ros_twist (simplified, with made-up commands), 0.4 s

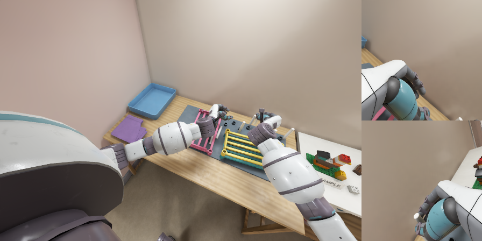R 855 -26 190, 72 49 -48, 56 -83 -1, 8, tips 22 43 153, 30 71 154, 6 72 154. L 779 139 165, 69 -57 -45, -64 -77 -1, 31, tips 21 -32 153, 30 -84 154, 6 -83 154. Base. Camera 143 45 759, 54 38 -75, 58 -82 0

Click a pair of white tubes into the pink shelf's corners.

right_twist: {linear: {x: -0.026, y: -0.065, z: 0.019}, angular: {x: 0.00, y: 0.00, z: 0.00}}
right_gripper: {position: 0.000}
right_thumb: {thumb_x: 0.000, thumb_y: 0.000, thumb_z: 0.000}
right_index: {index_x: 0.000, index_y: 0.000, index_z: 0.000}
right_middle: {middle_x: 0.000, middle_y: 0.000, middle_z: 0.000}
left_twist: {linear: {x: -0.060, y: -0.087, z: -0.018}, angular: {x: -0.03, y: -0.02, z: -0.10}}
left_gripper: {position: 0.030}
left_thumb: {thumb_x: 0.000, thumb_y: -0.003, thumb_z: 0.001}
left_index: {index_x: 0.000, index_y: 0.000, index_z: 0.000}
left_middle: {middle_x: 0.000, middle_y: 0.000, middle_z: 0.000}
cmd_vel: {linear: {x: 0.000, y: 0.000}, angular: {z: 0.000}}
